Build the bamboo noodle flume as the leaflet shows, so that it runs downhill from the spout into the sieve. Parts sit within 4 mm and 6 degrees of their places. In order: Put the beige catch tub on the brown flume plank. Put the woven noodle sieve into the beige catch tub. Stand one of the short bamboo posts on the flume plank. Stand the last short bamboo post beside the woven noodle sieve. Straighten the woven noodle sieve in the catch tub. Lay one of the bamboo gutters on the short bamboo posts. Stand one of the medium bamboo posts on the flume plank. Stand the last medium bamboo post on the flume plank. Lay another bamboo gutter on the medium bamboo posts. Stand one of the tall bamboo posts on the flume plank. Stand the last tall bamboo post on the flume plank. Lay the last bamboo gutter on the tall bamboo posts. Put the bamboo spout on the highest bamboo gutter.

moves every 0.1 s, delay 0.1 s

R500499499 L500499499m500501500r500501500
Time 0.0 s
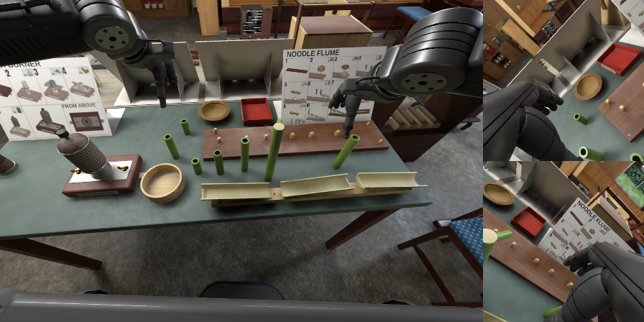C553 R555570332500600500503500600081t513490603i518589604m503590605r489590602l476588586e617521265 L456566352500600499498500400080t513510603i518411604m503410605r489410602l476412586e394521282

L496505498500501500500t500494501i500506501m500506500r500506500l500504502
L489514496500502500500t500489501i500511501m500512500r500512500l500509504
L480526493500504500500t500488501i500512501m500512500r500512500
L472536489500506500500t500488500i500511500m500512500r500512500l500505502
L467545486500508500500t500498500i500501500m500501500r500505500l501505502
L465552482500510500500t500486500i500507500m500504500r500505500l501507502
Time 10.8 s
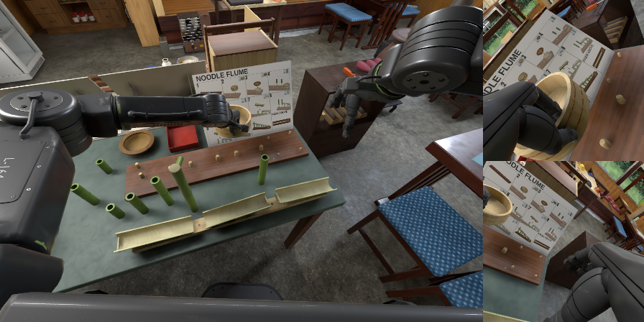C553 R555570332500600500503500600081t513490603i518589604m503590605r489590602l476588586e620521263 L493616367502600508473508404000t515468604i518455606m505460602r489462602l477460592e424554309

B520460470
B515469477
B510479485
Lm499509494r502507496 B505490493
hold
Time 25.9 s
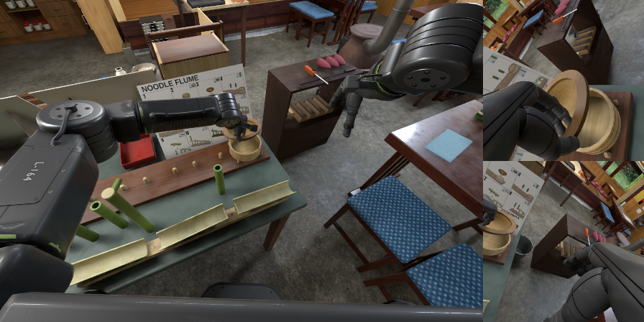C553 R555570332500600500503500600081t513490603i518589604m503590605r489590602l476588586e616521264 L501626369499600497468497405011t513476605i518451605m503453605r489456603l476425592e432563309

L502519500
hold
hold
hold
hold
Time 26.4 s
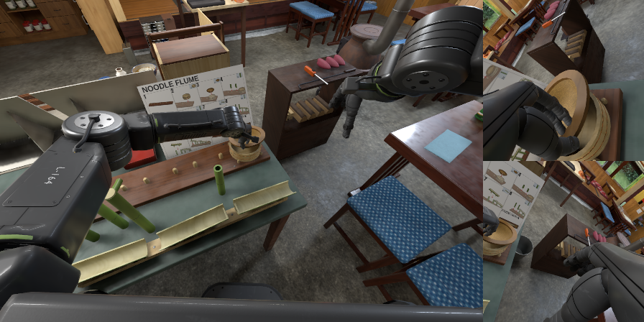C553 R555570332500600500503500600081t513490603i518589604m503590605r489590602l476588586e616521264 L503633369499600498463497407011t513476605i518451605m503453605r489456603l476425592e433566309

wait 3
L498499499
hold
hold
Lt500479492i499514494m500504498r501505498
hold
hold
L498500498501500500500
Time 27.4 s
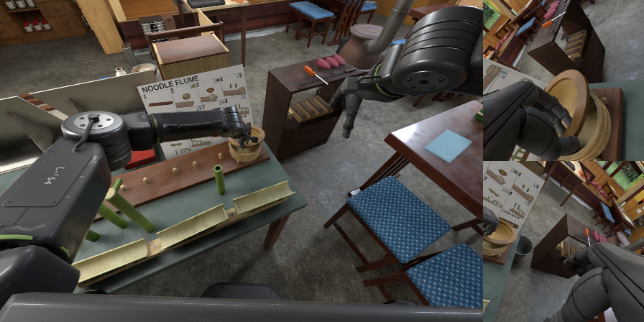C553 R555570332500600500503500600081t513490603i518589604m503590605r489590602l476588586e616521264 L502633369499600498464497407011t513476604i518451605m503453605r490456603l477425592e433566309

L497501497503500501500
L495503496505500502500
L496505496
L497506497
L498507498
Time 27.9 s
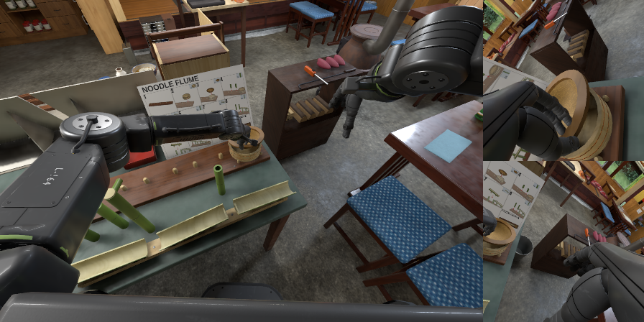C553 R555570332500600500503500600081t513490603i518589604m503590605r489590602l476588586e616521264 L502634369497600502464500407011t513476604i518451605m503453605r490456603l477425592e432567309

L499507499501500501500
L499507499502500501500
L499507499
L499507499502500501500
L499507499
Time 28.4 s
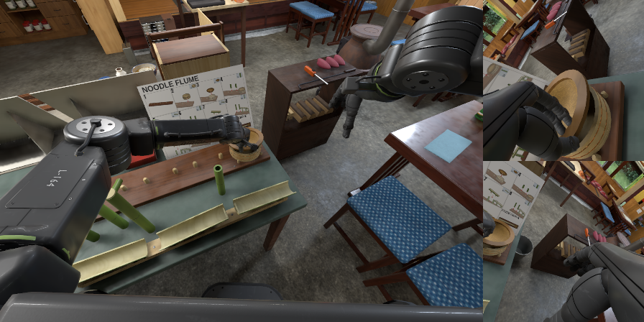C553 R555570332500600500503500600081t513490603i518589604m503590605r489590602l476588586e616521264 L501637369496600503464502407011t513476604i518451605m503453605r490456603l477425592e433569309

L499507499502500501500
L499507499503500501500
L500507498504500502500
L500507498505500503500
L500507497506500503500
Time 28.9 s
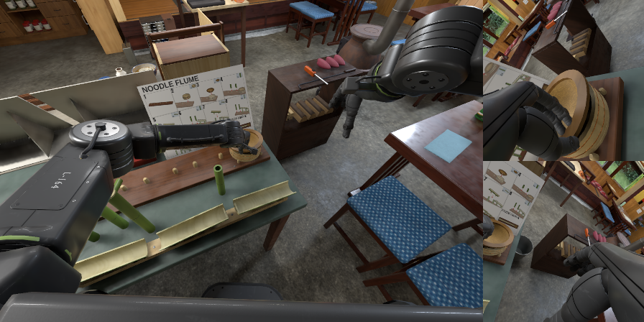C553 R555570332500600500503500600081t513490603i518589604m503590605r489590602l476588586e616521264 L501641369494600507463504407011t513476604i518451605m503453605r490456603l477425592e434571308

L500507497506500503500
L500507497506500503500
L500507497505500503500
L501508497505500503500t501480493i499515494m500503499r501505497
L500506498504500502500
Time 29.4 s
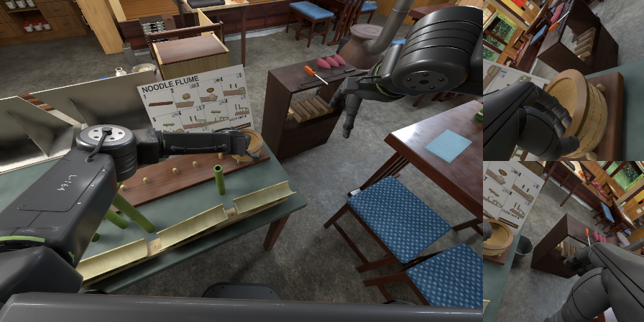C553 R555570332500600500503500600081t513490603i518589604m503590605r489590602l476588586e616521264 L501644368490598514463509407011t513476604i518451605m503453605r490456603l477425592e435574308

hold
L499499499499500499500
hold
hold
hold
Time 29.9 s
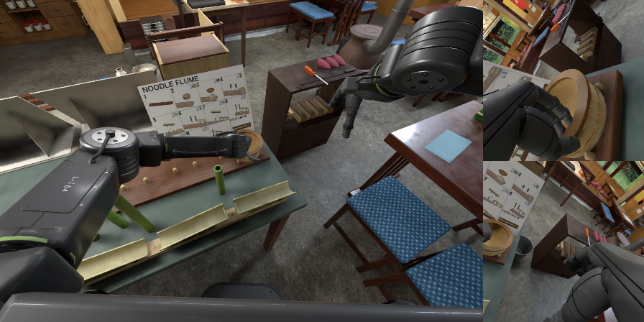C553 R555570332500600500503500600081t513490603i518589604m503590605r489590602l476588586e616521265 L501644369489598515463510408011t513476604i519451605m503453605r490456602l477425592e435574308

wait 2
Lt500485496i498511496m500502500r500503499
L499498499t500496499i499503499m500501500r500501500
Lt500501500i500499500m500499500r500499500l500499500
L499498499t500501500i501499500r500498500l500498499
L499497499t500501500i501498500m500498500r500497500
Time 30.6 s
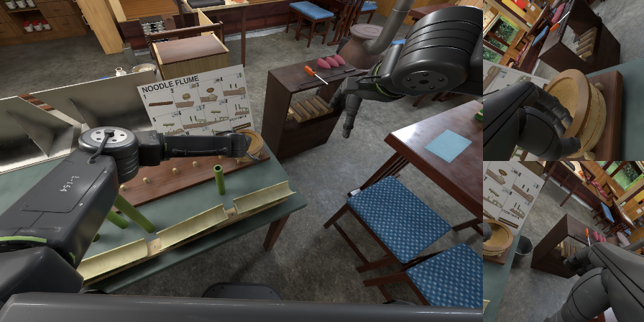C553 R555570332500600500503500600081t513490603i518589604m503590605r489590602l476588586e616521264 L501644368489598515463510408014t513478605i519450605m503453605r490456602l477425592e435574308

L499495499t500502500i500498500m500497500r500497500l500497499
L499487499500499500500t500506500i500492500m500491500r500496499l501497499
L498476499500498500500t500510500i499487500m500486500r499480501l500492497
L492462499500495500500t499514500i499483500m500485500r499477500l500490495
L484450498499492499500t499515500i499483500m500483500r500481501e482473503
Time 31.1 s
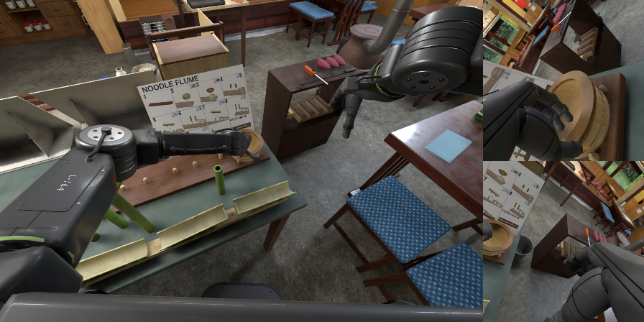C553 R555570332500600500503500600081t513490603i518589604m503590605r489590602l476588586e616521264 L501639368489598515464510407033t513486605i519440606m503441605r490443603l477420590e433571308

L470446497499489499500t500509500i499489500m500487500r500488499l500494497e472470500
L457448495499487499500t500503500r500493499e464469496
L444456494499486499500l499496498
L435465493498485499500r500498500
L429476493498484499500
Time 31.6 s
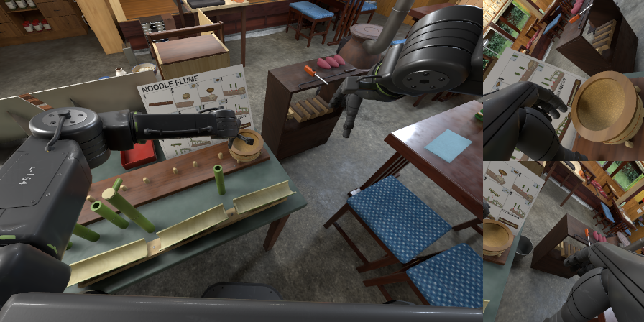C553 R555570332500600500503500600081t513490603i518589604m503590605r489590602l476588586e616521264 L487620367489599513479510403057t513496605i518426606m503426605r489425602l477413586e418560306

L426484493498483499500e453489477
L424490493498482499500l500502501e453491473
L423494492498482498500e457493472
L423497491498481498500l500503502e458495469
L423499489499481498500l500503502e460495467
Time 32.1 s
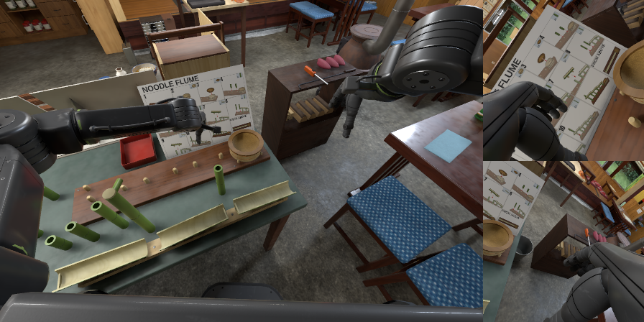C553 R555570332500600500503500600081t513490603i518589604m503590605r489590602l476588586e617521264 L459615365489599508502508400057t512496605i518426606m503426605r489425602l476414587e400557295

L424499485499481499500l500503502
L425499481499480499500l501504502
L427499477499480498500l501503502
L429500473499480498500l500504502
L431500468499480498500l500503501
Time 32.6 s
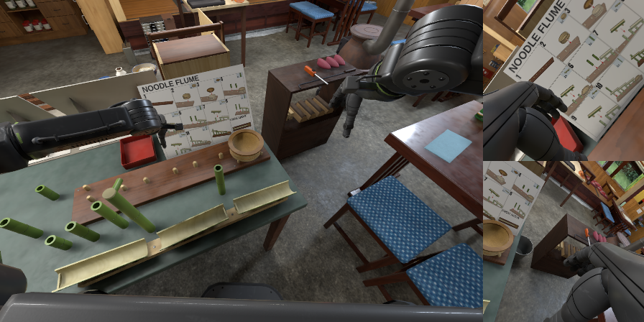C553 R555570332500600500503500600081t513490603i518589604m503590605r489590602l476588586e617521264 L430615358490599504529507404057t512496605i518426606m503426605r489425602l477419590e386556280

L433500463499480498500l500504501
L436499458499480498500
L439499454499480498500l500502501
L443499450499481498500l500502501
L446499447500481498500
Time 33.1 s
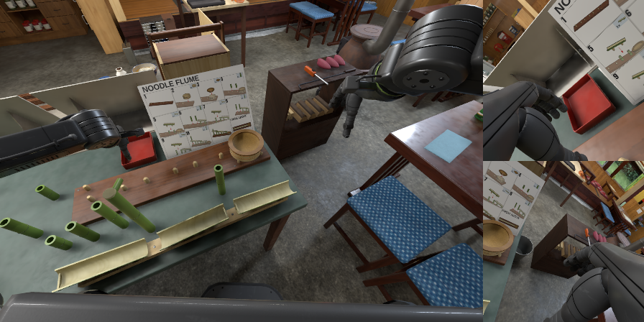C553 R555570332500600500503500600081t513490603i518589604m503590605r489590602l476588586e617521265 L404615343493600501553504415057t512496605i518426606m503426605r489425602l477424591e375555260

L449499443500481498500l500499500
L452500441500481498500
L454501439500481498500
Re499500502 L456502438500482498500e498492439
L456505437500482499500e502493439
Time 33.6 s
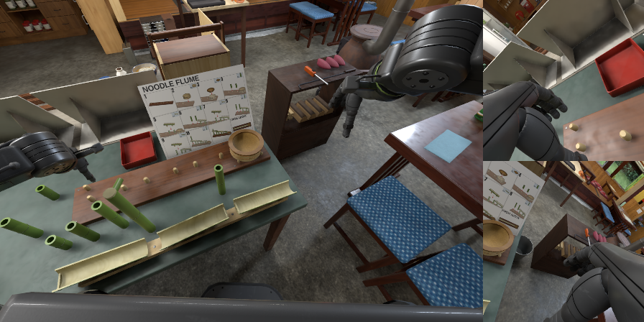C553 R555570332500600500503500600081t513490603i518589604m503590605r489590602l476588586e617521265 L384615321496600500573503432057t512496605i518426606m503426605r489425602l477423591e371552236

L457510438500483498500e505494441
L459518439500483498500e508494448
L461525442500484498500e509495456
L465535449500485499500
L471543457500486499500
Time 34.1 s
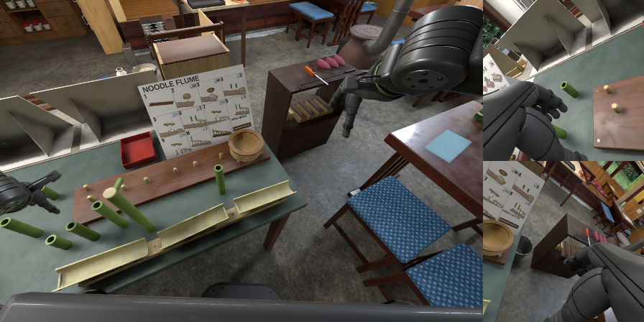C553 R555570333500600500503500600081t513490603i518589604m503590605r489590602l476588586e617521265 L368621298499600500587501450057t512496605i518426606m503426605r489425602l477423591e374549216

L479547469500488499500
L487545479500490499500
L494532489
L498518494
hold
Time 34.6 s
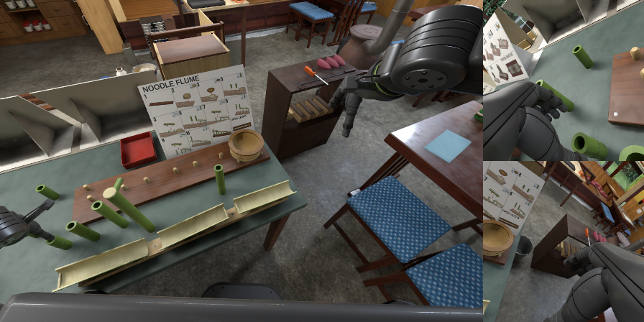C553 R555570333500600500503500600081t513490603i518589604m503590605r489590602l476588586e617521265 L361638288500600500593500463057t512496605i518426606m503426605r489425602l477423591e374550217

hold
hold
hold
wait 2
L501499500
L502499500
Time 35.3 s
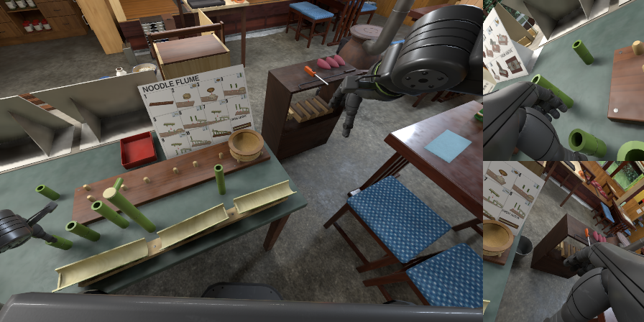C553 R555570333500600500503500600081t513490603i518589604m503590605r489590602l476588586e617521265 L361639288500600500593500463057t512496605i518426606m503426605r489425602l477423591e373550218

hold
hold
hold
hold
L501505497t500497500i500504500m501505500r500505500l500505501
L500512495
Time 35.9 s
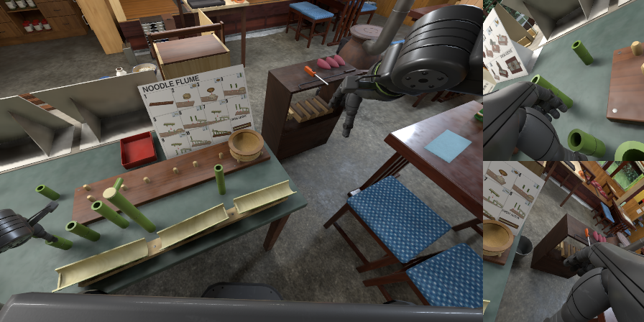C553 R555570333500600500503500600081t513490603i518589604m503590605r489590602l476588586e617521265 L361639288500600500593500463056t512495605i518427606m503427605r489426602l477424592e373550218

L500520495m500505500r500505500l500505500
L500524496t500497500i500504500m500505500r500505500l500504500
L500524498i500504500m500505500r500505500l500504500
L501520499t500497500i500504500m500505500r500505500l500504500
L501513499t500497500i500505500m500505500r500505500l500504500
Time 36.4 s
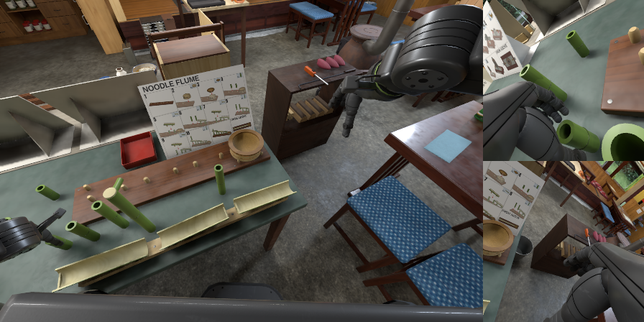C553 R555570333500600500503500600081t513490603i518589604m503590605r489590602l476588586e617521265 L361647287500600500593500464044t513491605i518433606m503435605r489434602l477432592e372552224

Lt500496500i500505500m500505500r500505500l500504500
Lt500496500i500506500m500505500r500505500l500504500
Lt500496500i500506500m500505500r500505500l500504500
Lt500495500i500506500m500505500r500505500l500504500
Lt500494500i500506500m500505500r500505500l500505500
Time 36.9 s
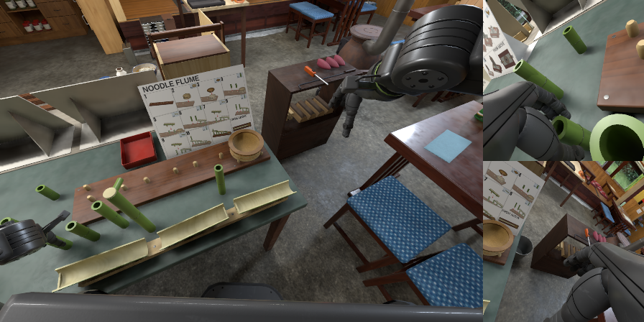C553 R555570333500600500503500600081t513490603i518589604m503590605r489590602l476588586e617521265 L361649287500600500593500463031t513486605i518442606m504443605r489442602l477439592e372552225

Lt500494500i500506500m500506500r500505500l500505500
Lt500494500i500507500m500506500r500505500l500505500
Lt500498500i500507500m500501500r500505500l500506500
Lt500497499i500502499m500502499r500506500l500507500
Lt500490498i499503498m500503498r500506500l500507500
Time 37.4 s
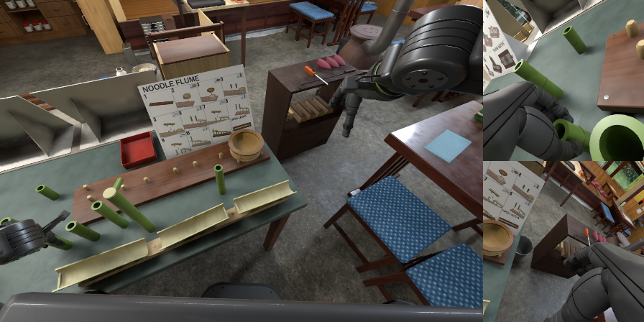C553 R555570333500600500503500600081t513490603i518589604m503590605r489590602l476588586e617521265 L361649287500600500593500463022t513482605i518449606m503447606r489450602l476447592e372552225

Lt501485496i499505497m500505498
Lt501484496i499506498
Li500507498m500506498
L500497499i500508498
L501487500500502500500
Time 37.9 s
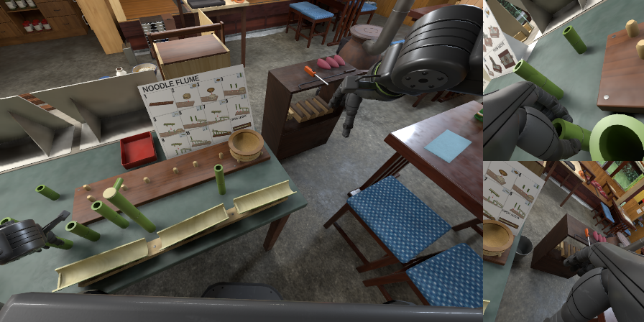C553 R555570333500600500503500600081t513490603i518589604m503590605r489590602l476588586e617521265 L361649287500600500593500463019t513479604i518448605m503446606r489454602l476452592e372552225

L502475502500504500500m501507497
L505463511500508500500
L509456522500512500500
L514457537500516500500t500485496
L518463550500518500500
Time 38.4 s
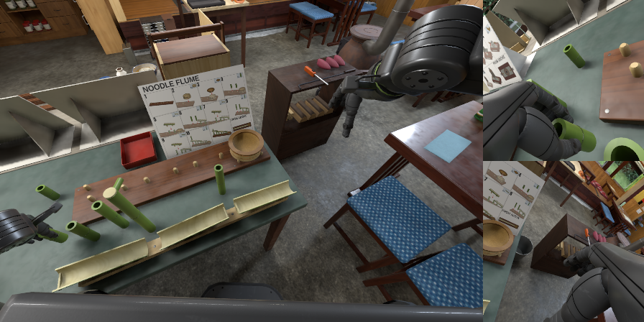C553 R555570333500600500503500600081t513490603i518589604m503590605r489590602l476588586e617521265 L363636293500600499588500453019t513479604i518449605m503446606r489454602l476452592e373550220

L522472560500521500500
L524481565499522500500
L525488567499523500500
L526492568500524500500
L529495567500524500500
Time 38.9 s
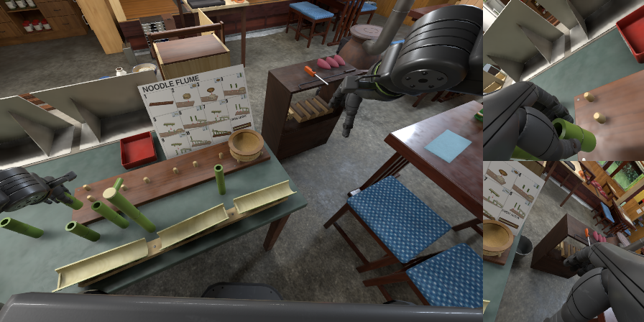C553 R555570333500600500503500600081t513490603i518589604m503590605r489590602l476588586e617521265 L372629318500600498571498429019t513479604i518449605m503446606r489454602l476452592e371552235

L533497565500524500500
L537498561500525500500
L542499557500525500500e509505551
L548499551500525500500e512504548
L552498546500525500500
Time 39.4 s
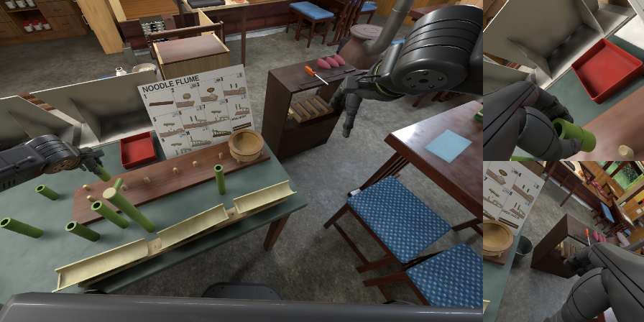C553 R555570332500600500503500600081t513490603i518589604m503590605r489590602l476588586e617521265 L388629344499600496540497409019t513479604i518449605m503446606r489454602l476452592e374556255

L557498540500525500500
L562499534500525500500
L566499527500525501500
L570499521500524501500
L572499516500524501500e521502537
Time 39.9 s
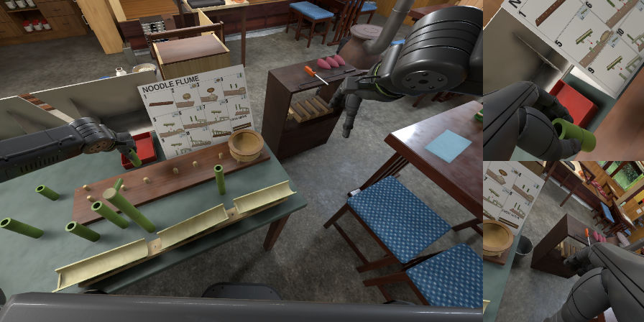C553 R555570332500600500503500600081t513490603i518589604m503590605r489590602l476588586e617521265 L410629355498600496511496401019t513479604i518449605m503446606r489454602l476452592e380558271

L574499512499524500500e523501537
L574499510499523500500e525500537
L574499508499522500500
L572503507500521500500
L568508506500519500500
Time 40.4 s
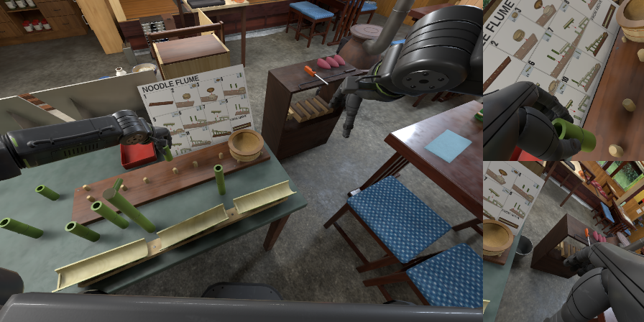C553 R555570332500600500503500600081t513490603i518589604m503590605r489590602l476588586e617521265 L439629360496600496480495402019t513479604i518449605m503446606r489454602l476452592e389558285

L556517505500516500500
L542523503500513500500
L525519501500509500500
hold
L504504499
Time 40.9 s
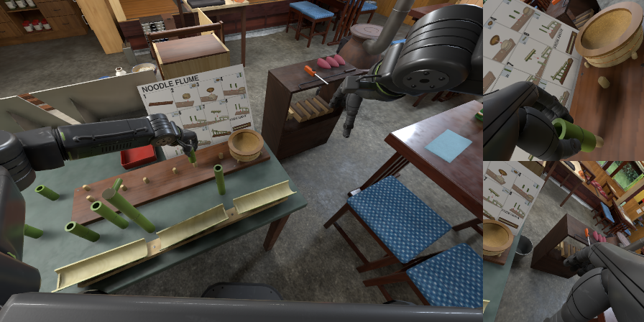C553 R555570332500600500503500600081t513490603i518589604m503590605r489590602l476588586e617521264 L454635362494600496464494407019t513479604i518449605m503446606r489454602l476452592e398562293

hold
hold
hold
L500499499501500499500
L499499498502500497500
L498500498
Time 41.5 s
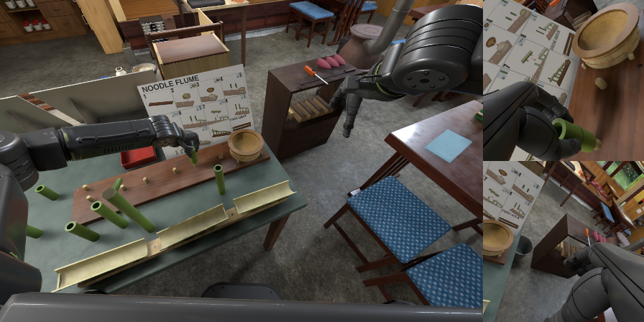C553 R555570332500600500503500600081t513490603i518589604m503590605r489590602l476588586e617521264 L455636362496600498463496407019t513479604i518449605m503446606r489454602l476452592e398563292

L498502498
L499504498501500498500
L500506499
L500507499
L500507499
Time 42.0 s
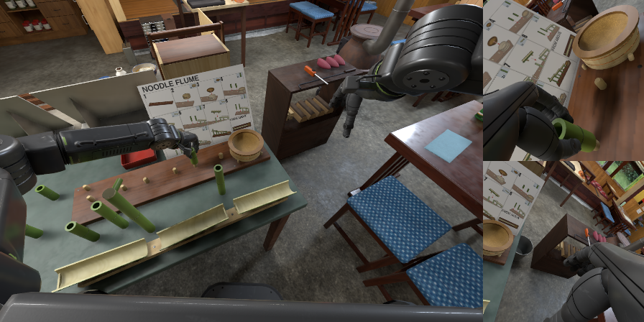C553 R555570332500600500503500600081t513490603i518589604m503590605r489590602l476588586e617521264 L455638362498600498463498407019t513479604i518449605m503446606r489454602l476452592e397564292

L500507499
L500507499
L500507499e504501503
L500507499
L500507499
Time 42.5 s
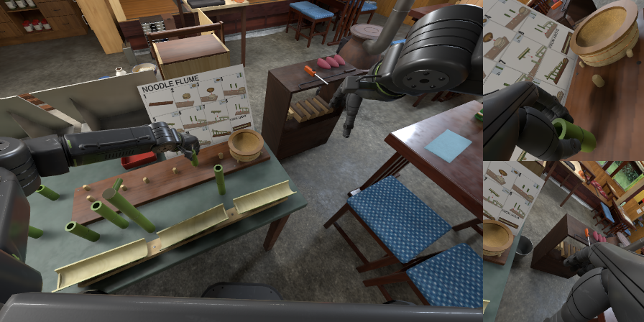C553 R555570332500600500503500600081t513490603i518589604m503590605r489590602l476588586e617521265 L454641362498600499463498407019t513479604i518449605m503446606r489454602l476452592e398565292

L500507499
L500507499
L500507499
L500506499
Li499508497m501508496
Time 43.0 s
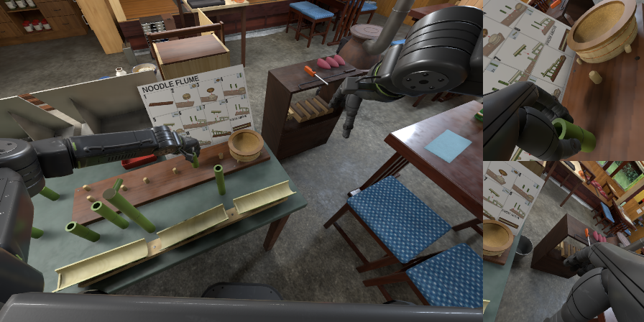C553 R555570332500600500503500600081t513490603i518589604m503590605r489590602l476588586e617521265 L454644362498600499463498407019t513479604i518449605m503446606r489454602l476452592e399567292

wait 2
Lt500492499i499504499m500504499
L500499499t500499500i500500501m499500500
L500498499t500501500i500499500m500499500r500499500l500499500
L499497499t500501500i500498500m500498500r500498500l500498500
L499488499t500502500i500498500m500498500r500497500l500497500
